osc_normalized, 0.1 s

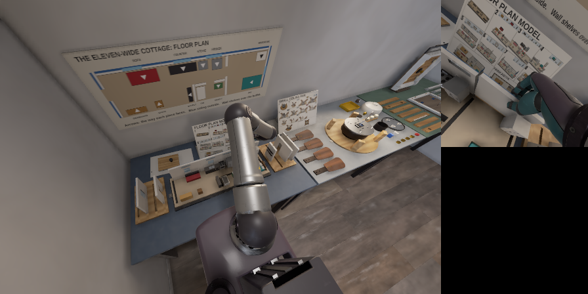R 554 -279 150, -3 13 -99, 99 12 -1, 6, tips 16 35 126, 20 57 127, 3 55 125, -10 40 66, -21 39 60. Base. Camera 14 125 943, 58 -22 -78, -36 -93 0

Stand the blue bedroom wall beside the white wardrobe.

[0.004, 0.010, -0.013, -0.024, -0.008, 0.001, 1.00, 0.000, 0.000, 0.000, 0.000, 0.000, 0.000, 0.000, 0.000, 0.000, 0.000, 0.000, 0.000, 0.000, 0.000, 0.000, 0.000, 0.000, 0.000]
